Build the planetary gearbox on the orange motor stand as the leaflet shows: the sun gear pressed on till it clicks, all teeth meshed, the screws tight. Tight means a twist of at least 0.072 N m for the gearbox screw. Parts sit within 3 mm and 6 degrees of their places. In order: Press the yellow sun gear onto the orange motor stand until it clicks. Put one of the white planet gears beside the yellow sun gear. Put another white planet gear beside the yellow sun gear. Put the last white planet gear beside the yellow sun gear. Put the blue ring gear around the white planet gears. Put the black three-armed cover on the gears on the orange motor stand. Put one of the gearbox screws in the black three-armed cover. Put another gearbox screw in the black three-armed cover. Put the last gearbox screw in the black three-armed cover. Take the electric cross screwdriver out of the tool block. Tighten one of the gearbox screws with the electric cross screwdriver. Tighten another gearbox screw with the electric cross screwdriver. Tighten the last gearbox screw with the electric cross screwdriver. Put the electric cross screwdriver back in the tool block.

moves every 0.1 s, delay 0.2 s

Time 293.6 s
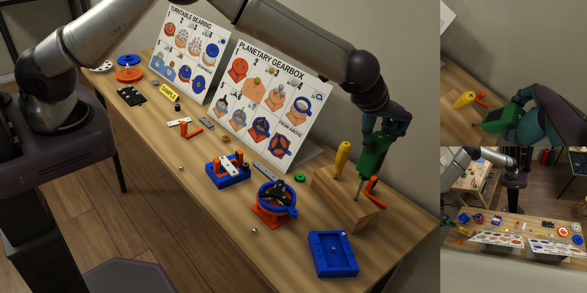C540 R590626403512598486585498552036t515519624i524570625m505571625r490543556l478542551e483537406

R497537500
R496542499t508532491m500483495
R500524498
R497512498t502525494i499489498m500488497
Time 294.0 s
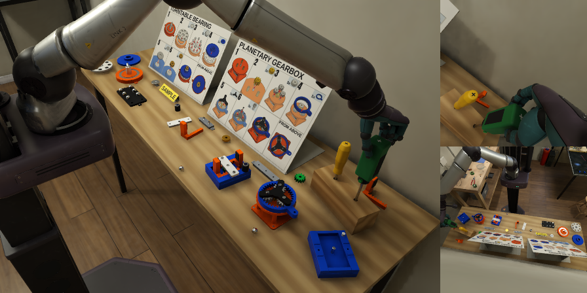C540 R590633404512598486585498552036t512519624i524569625m505571625r490543556l478542551e485540405

R497507500t500509499i499496499m500496499
Rt499499500i500501500m500501500
Rt499497500i500503500m499503500
Rt499496500i500505500m499505500
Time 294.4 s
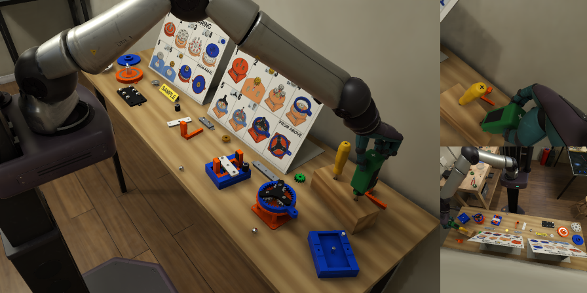C540 R590640403512598486585497552037t513519624i524570625m506571625r490543556l478542551e487543403

R498500500t501489499i500514500m500514499r500498503l501498502
Rt502492500i500511500m501510500r500498506l500499503
Rt502496500r500500505l501498506
Rr500499503l500499503
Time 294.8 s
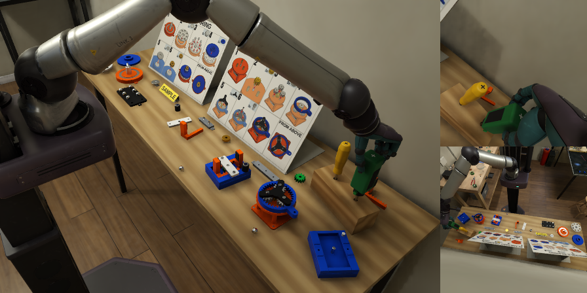C540 R590640404512598486585498552050t513513624i524577625m505578625r490542557l478542551e487543403

Rr500500502l501498503
Rr500500502l500499503
Rr500500502
Rr500500502
hold
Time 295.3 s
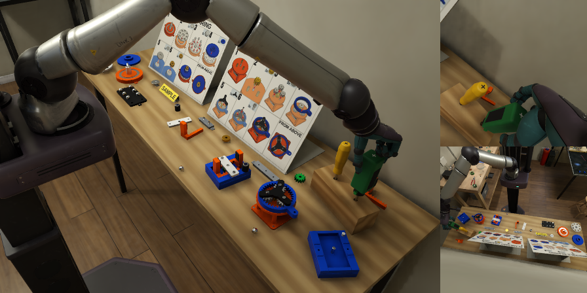C540 R590640403511598486585498552061t515509624i524584625m506584625r490541563l479539558e487543403

Rr500500502
Rr500499501
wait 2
R499493500
R499487500
R499476500
R498468500
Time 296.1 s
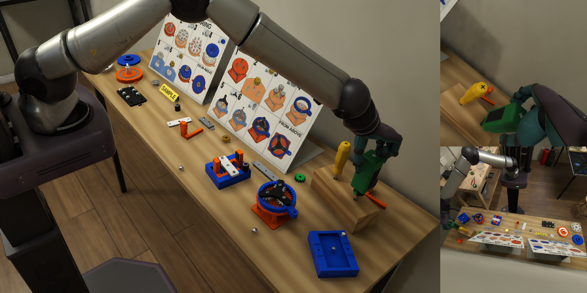C540 R590640403511598486585498552060t515509624i524584625m506584625r490540566l478539559e487543403

R494460500
R489456500
R480457500
R472461500
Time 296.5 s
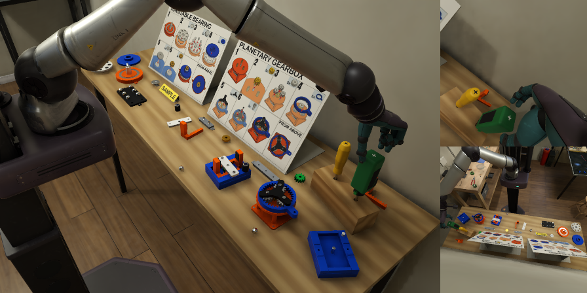C540 R590630403512598486585498552060t515509624i524584625m506584625r490540566l478539559e485539404

R472470499
R477479499
R486488500
R493494500
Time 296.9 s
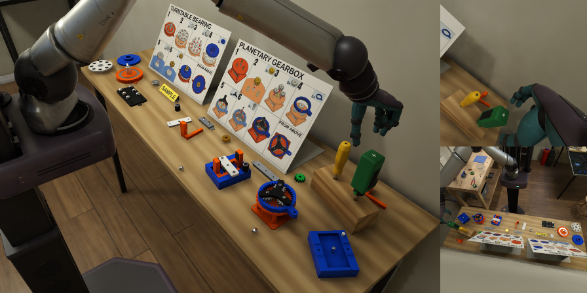C540 R582618403512598486585497552060t515509624i524584625m506584625r490540566l478539559e477529405

hold
hold
hold
R498499500501500500500
hold
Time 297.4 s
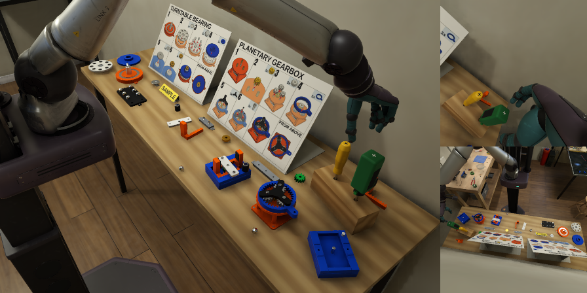C540 R580616403512598486585498552060t515509624i524584625m506584625r490540566l478539559e474526405

hold
hold
hold
hold
hold
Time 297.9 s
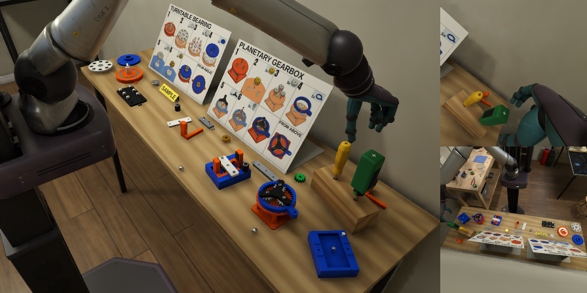C540 R580616403511598487585497552060t515509624i524584625m506584625r490540566l478539559e474526405

hold
hold
hold
hold
